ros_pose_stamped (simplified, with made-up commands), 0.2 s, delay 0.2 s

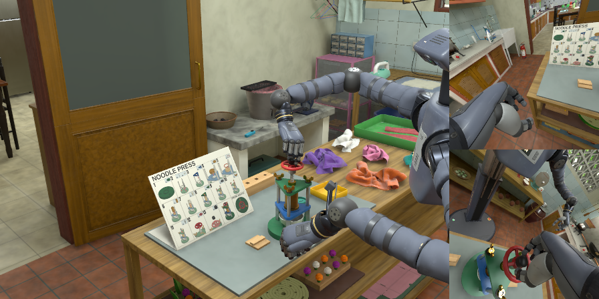R 510 -162 302, 8 6 -99, -61 79 0, 18, tips 15 24 124, 15 69 125, 7 44 74, -10 40 66, -22 39 59. L 441 300 235, 7 -41 -91, -99 -17 0, 15, tips 15 -26 124, 15 -68 125, 7 -43 74, -10 -40 66, -22 -39 59. Base. Camera 317 1412 978, 25 -89 -37, -97 -26 -3
right_pose: {position: {x: 0.5104, y: -0.1622, z: 0.3016}, orientation: {x: -0.325, y: 0.944, z: 0.017, w: 0.047}}
right_gripper: {position: 0.0177}
right_thumb: {thumb_x: 0.0150, thumb_y: 0.0238, thumb_z: 0.1241}
right_index: {index_x: 0.0151, index_y: 0.0695, index_z: 0.1251}
right_middle: {middle_x: 0.0067, middle_y: 0.0435, middle_z: 0.0735}
right_ring: {ring_x: -0.0098, ring_y: 0.0399, ring_z: 0.0661}
right_little: {little_x: -0.0215, little_y: 0.0387, little_z: 0.0594}
left_pose: {position: {x: 0.4414, y: 0.2996, z: 0.2346}, orientation: {x: 0.748, y: -0.628, z: 0.164, w: 0.139}}
left_gripper: {position: 0.0151}
left_thumb: {thumb_x: 0.0150, thumb_y: -0.0256, thumb_z: 0.1241}
left_index: {index_x: 0.0152, index_y: -0.0680, index_z: 0.1255}
left_middle: {middle_x: 0.0066, middle_y: -0.0435, middle_z: 0.0737}
left_ring: {ring_x: -0.0096, ring_y: -0.0399, ring_z: 0.0661}
left_little: {little_x: -0.0216, little_y: -0.0391, little_z: 0.0592}
base: {forward: 0.0000, left: 0.0000, turn_left: 0.000}

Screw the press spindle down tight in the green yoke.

right_pose: {position: {x: 0.5106, y: -0.1607, z: 0.3021}, orientation: {x: -0.682, y: 0.731, z: 0.000, w: 0.002}}
right_gripper: {position: 0.0174}
right_thumb: {thumb_x: 0.0152, thumb_y: 0.0239, thumb_z: 0.1241}
right_index: {index_x: 0.0151, index_y: 0.0692, index_z: 0.1251}
right_middle: {middle_x: 0.0067, middle_y: 0.0436, middle_z: 0.0737}
right_ring: {ring_x: -0.0099, ring_y: 0.0399, ring_z: 0.0658}
right_little: {little_x: -0.0210, little_y: 0.0391, little_z: 0.0591}
left_pose: {position: {x: 0.4410, y: 0.3006, z: 0.2344}, orientation: {x: 0.748, y: -0.628, z: 0.165, w: 0.140}}
left_gripper: {position: 0.0153}
left_thumb: {thumb_x: 0.0153, thumb_y: -0.0260, thumb_z: 0.1239}
left_index: {index_x: 0.0153, index_y: -0.0675, index_z: 0.1253}
left_middle: {middle_x: 0.0066, middle_y: -0.0435, middle_z: 0.0739}
left_ring: {ring_x: -0.0097, ring_y: -0.0399, ring_z: 0.0661}
left_little: {little_x: -0.0214, little_y: -0.0391, little_z: 0.0593}
base: {forward: -0.0001, left: 0.0001, turn_left: 0.000}
